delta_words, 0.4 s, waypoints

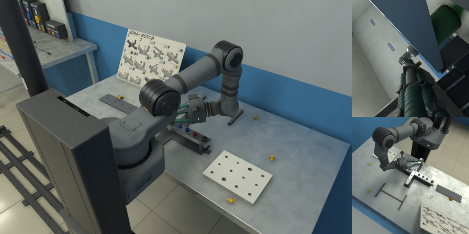R -87 642 842, -99 10 -9, 10 99 3, 18. Base. Camera 777, -1 61 79, 100 1 0

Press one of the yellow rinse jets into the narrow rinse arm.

R right 1 down 1 near 7 ccw 1 close 10 B500500500
